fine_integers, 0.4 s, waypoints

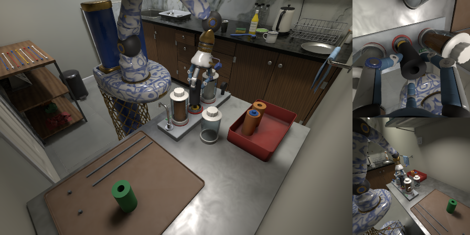R 411 82 172, -3 -27 -96, -66 -72 23, 43, tips 0 -29 146, 25 15 146, -27 16 147. Base. Camera 818 -453 582, -53 52 -67, 73 69 -4
41077,8201,17153,26864,-10117,931,4335,0,-2872,14582,2507,1492,14568,-2682,1579,14650,0,0,0

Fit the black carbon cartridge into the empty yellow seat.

41491,8173,15478,27117,-10325,677,2835,0,-876,13735,-80,361,13368,118,179,13150,-13,6,3
